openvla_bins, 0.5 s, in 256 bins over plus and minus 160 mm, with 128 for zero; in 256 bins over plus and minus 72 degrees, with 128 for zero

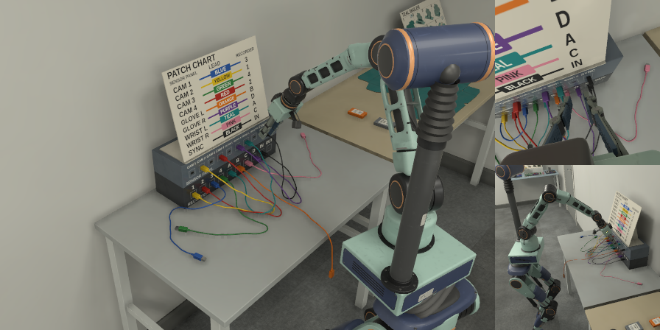R 71 -118 1884, -36 49 80, 73 -38 56, 28. Base. Camera 1149, 0 -82 -57

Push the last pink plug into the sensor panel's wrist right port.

196 109 207 127 148 141 52 128 128 128
